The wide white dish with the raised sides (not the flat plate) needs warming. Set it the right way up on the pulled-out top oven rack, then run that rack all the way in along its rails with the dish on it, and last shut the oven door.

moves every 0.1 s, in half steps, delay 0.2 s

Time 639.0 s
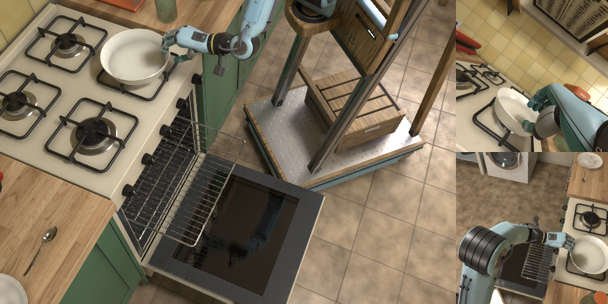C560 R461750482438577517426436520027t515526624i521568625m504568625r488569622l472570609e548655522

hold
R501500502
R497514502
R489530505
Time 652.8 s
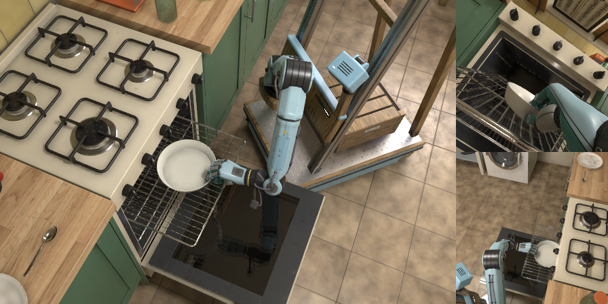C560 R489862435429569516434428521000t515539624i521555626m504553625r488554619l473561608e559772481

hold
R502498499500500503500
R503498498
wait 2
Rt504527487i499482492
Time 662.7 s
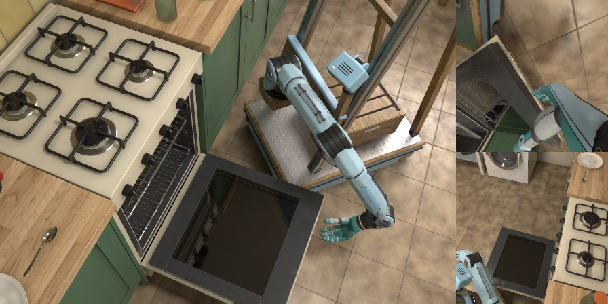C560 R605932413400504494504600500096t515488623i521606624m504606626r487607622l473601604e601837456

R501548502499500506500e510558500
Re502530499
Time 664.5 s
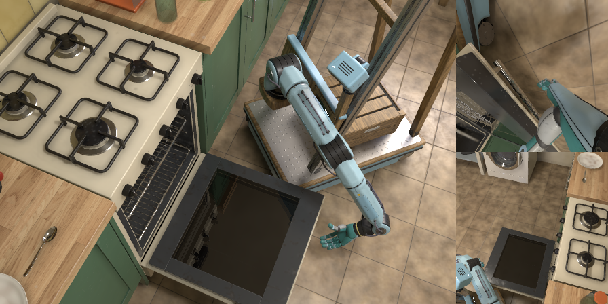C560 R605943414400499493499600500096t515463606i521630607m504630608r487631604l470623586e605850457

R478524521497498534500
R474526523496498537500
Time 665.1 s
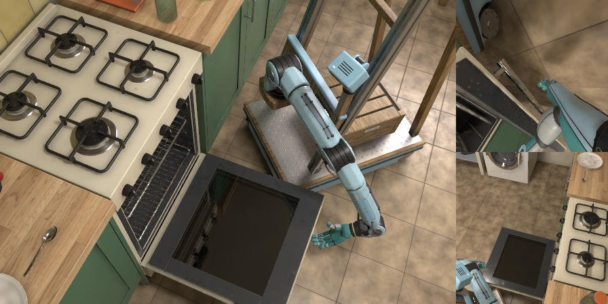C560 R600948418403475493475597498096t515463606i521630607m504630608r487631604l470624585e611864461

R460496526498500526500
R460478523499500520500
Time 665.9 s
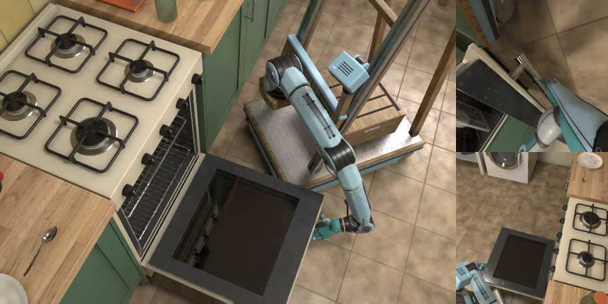C560 R591941424409458493458591496096t515463606i518637600m504634606r486636600l470624585e610855459

R467358509502502499500i504487511m500494503r503491507e455358492
R461350510502502499500i505485512m500495503e452350502
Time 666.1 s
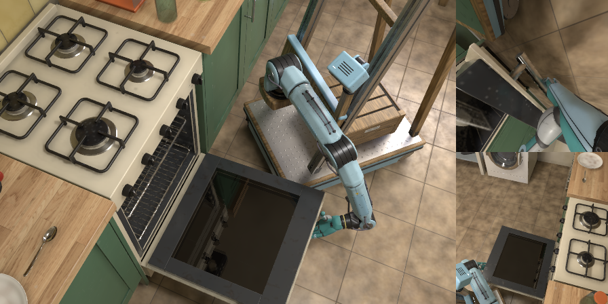C560 R590932425408461493461592496096t515463606i517638599m504633606r486636600l470624585e607845458

R453344513504502499500i506484513r502491506e448348510
R447340515504500499500i506483514r502491506e444348517
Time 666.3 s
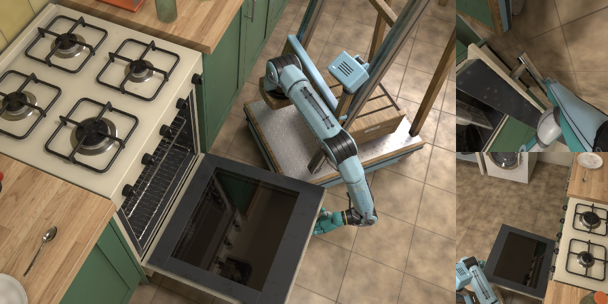C560 R588920425407464494464593496096t515463606i517636600m504630608r487634602l470624585e604833458

R441342520503500500500i507482514r502491506
R436342520503500500500i507482513m501501499r501493504
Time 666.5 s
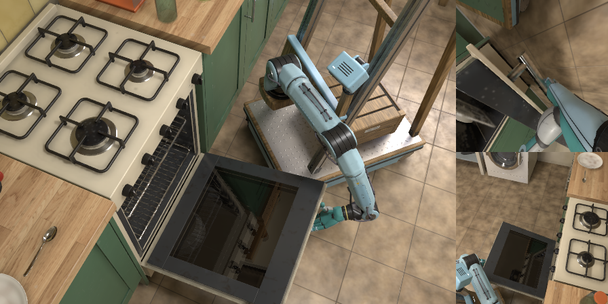C560 R586909426406467494467594496096t515463606i518635602m503628610r488631604l470624585e600821459

R431346524i507483512m501502499
R426348527504502502500i506485510r499499501
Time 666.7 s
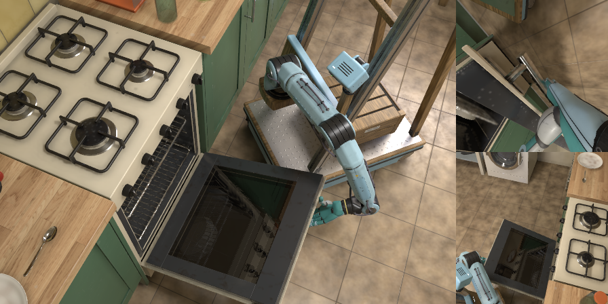C560 R583900427405469493469595496096t515463606i519631605m504628610r489627607l470624585e595809461

R420352529m500501499r499500500
R414356531i506488508r499503498
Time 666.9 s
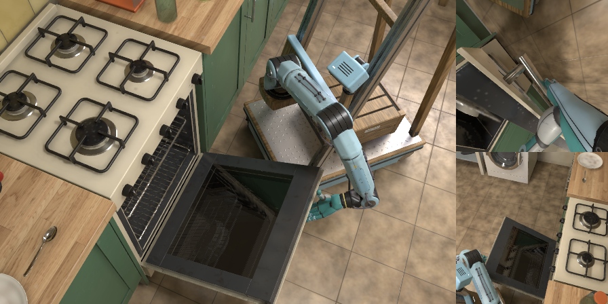C560 R578886429405471494471596496096t515463606i520628608m504630609r489625608l470624585e591798465

R409360534505500507500i506489508r499505497e429384569
R402364537i506490507
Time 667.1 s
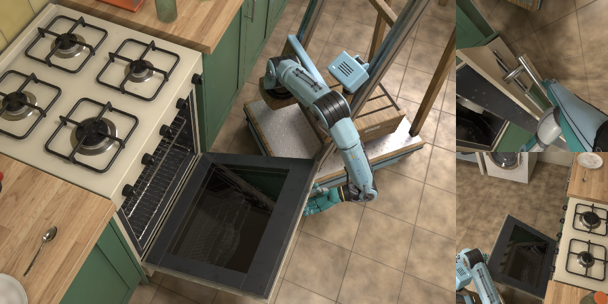C560 R573876431404472494472596496096t515463606i521627609m504630608r488626607l470624585e586788470

R397368541i505491507
R393374543i505492506r500501499
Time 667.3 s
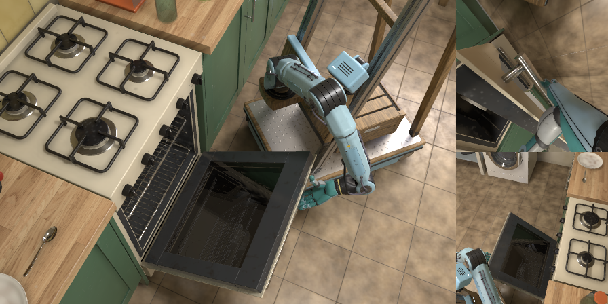C560 R568868433404473494473596496096t515463606i521627609m504630608r488629606l470624585e581779476

R390378545i504493505
R386384546i503495504
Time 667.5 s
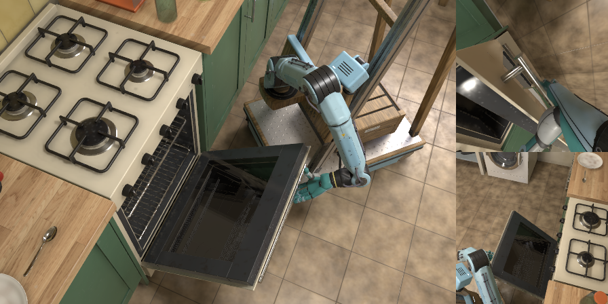C560 R560856436404473495473596496096t515463606i523625611m504630608r487630605l469624584e576772483

R382388548i502496503
R379394551i501497502
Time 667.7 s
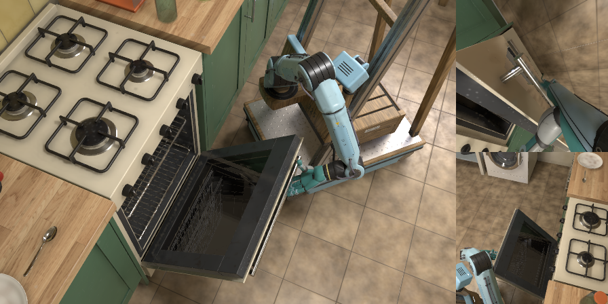C560 R552848440404472495472596496096t515463606i524625611m504630608r487631604l469624584e571765490

R378400552i501497501
R374406554503498505500i501498501
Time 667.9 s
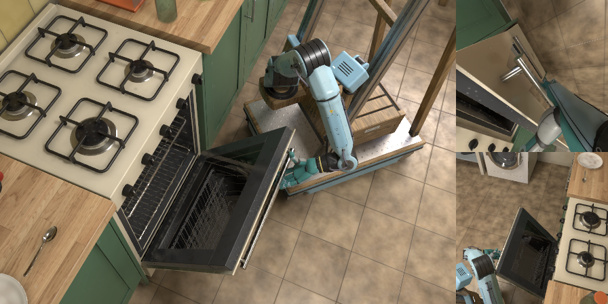C560 R546842442404472494472596497096t515463606i524626611m504630608r488631604l469624584e567758499

R371412554i500499500
R370420555i500500499
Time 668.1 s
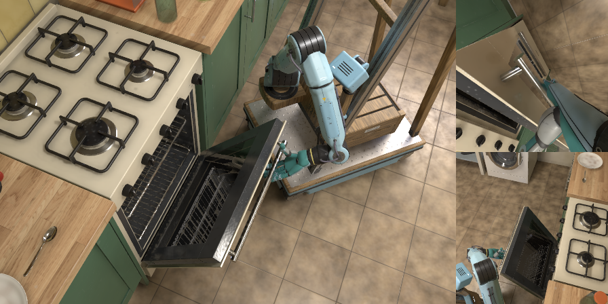C560 R535833447404471495471596497096t515463606i523626610m504630608r488631604l469624584e564753507

R370426555503498505500i500501500
R371434556502498506500i500501500
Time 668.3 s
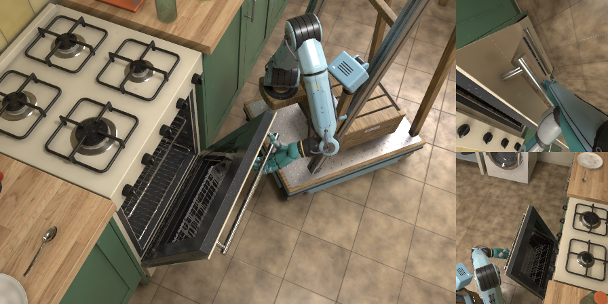C560 R527828450404471494471596497096t515463606i523626610m504630608r488631604l469624584e562749516

R374440557
R377448555502498506500i499500500
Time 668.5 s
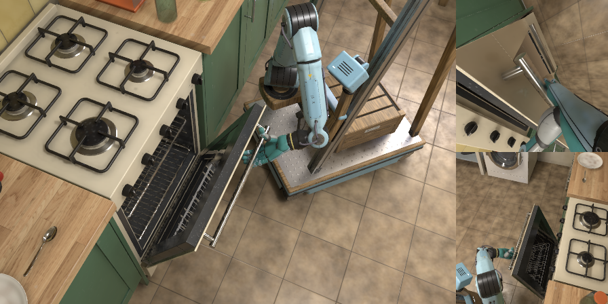C560 R515822455405470494470595497096t515463606i523628608m504630608r488631604l469624584e560747524

R385454552502498506500
R392462549502498506500
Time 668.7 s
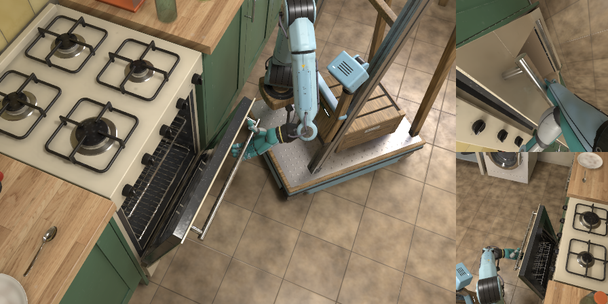C560 R506818459405469494469595497096t515463606i522628608m504630608r488631604l469624584e560745531

R403470543i500501499
R413476539
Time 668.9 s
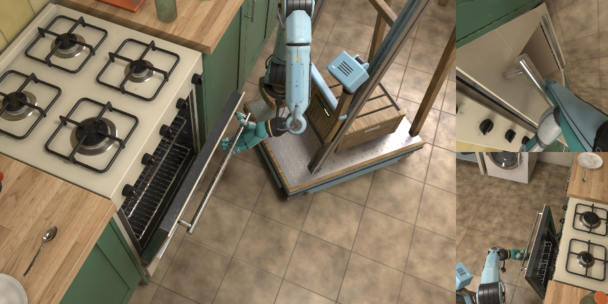C560 R497815463405468494468595497096t515463606i521628608m504630608r488631604l469624584e559744536

R422482535502498503500
R431484531
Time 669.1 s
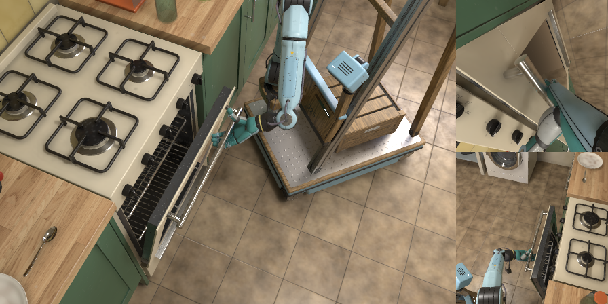C560 R492813465406468494468595497096t515463606i520630607m504630608r488631604l469624584e559744539

R438488527
R444490525
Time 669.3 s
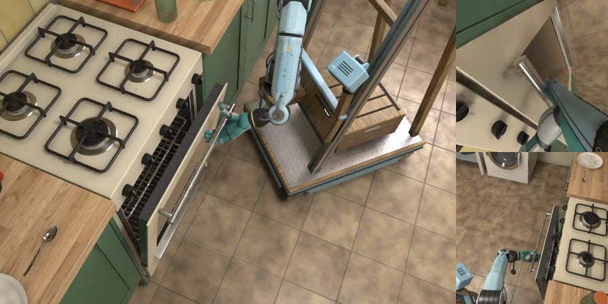C560 R485812468406468494468595497096t515463606i519631606m504630608r488631604l469624584e559743541

R451492520i502498501
R459492519i500499500
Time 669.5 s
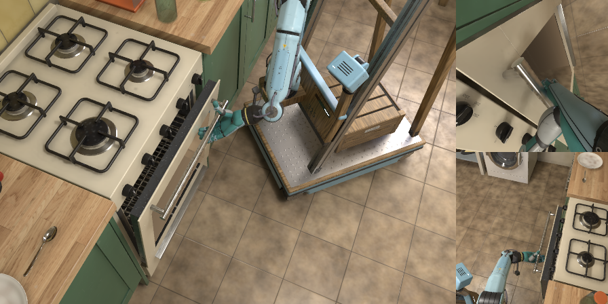C560 R480811470406467493467594498096t515463606i521630607m504630608r488631604l469624584e559743542

R470494513i500501500
R482494510i499501500
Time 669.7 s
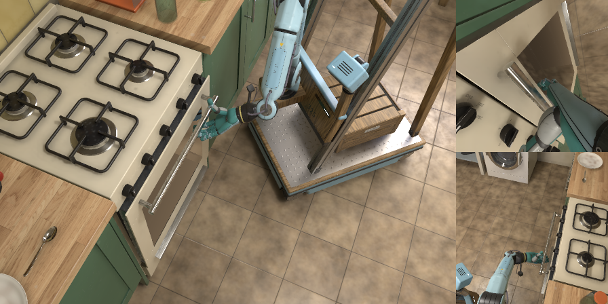C560 R476811472406467493467594498096t515463606i522629607m504630608r488631604l469624584e558743543

hold
hold
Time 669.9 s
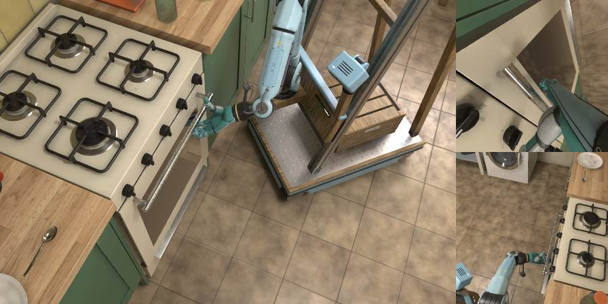C560 R474811472406466493467594498096t515463606i521630607m504630608r488631604l469624584e558743543

hold
R520500491
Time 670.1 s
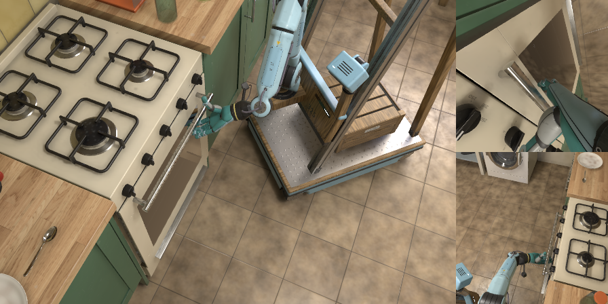C560 R474810473406466493467594498096t515463606i521630607m504630608r488631604l469624584e558743544

R543502482
R576506466
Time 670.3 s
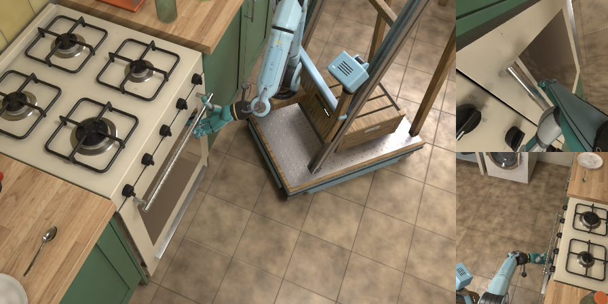C560 R475811472406466493467594498096t515463606i521630607m504630608r488631604l469624584e558743544

R599508457
R616510450
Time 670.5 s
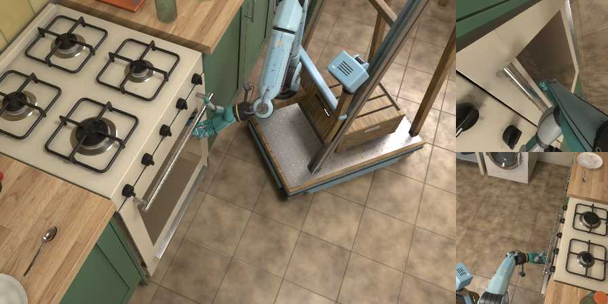C560 R481811470406467493467594498096t515463606i521630607m504630608r488631604l469624584e558743542

R625510449
R622512448
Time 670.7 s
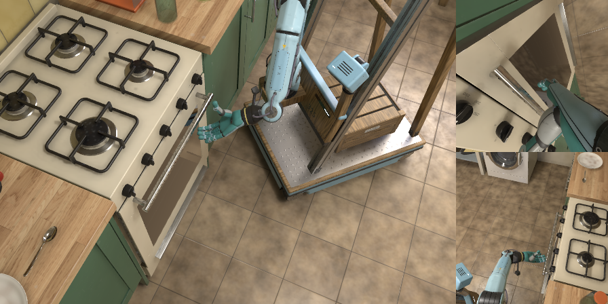C560 R488812466406467493467594498096t515463606i521630607m504630608r488631604l469624584e559743540

R613510452
R593508462
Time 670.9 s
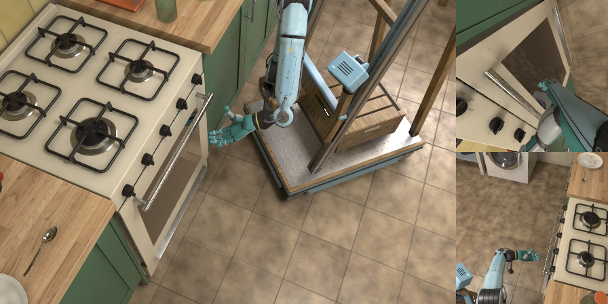C560 R498813462406467493467594498096t515463606i521630607m504630608r488631604l469624584e559744537

R568504472
R540502484
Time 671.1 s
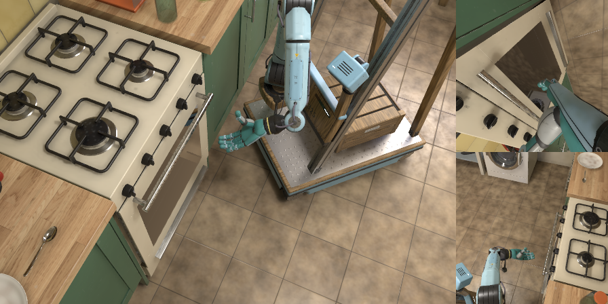C560 R507814458406467493467594498096t515463606i521630607m504630608r488631604l469624584e560745533

hold
hold
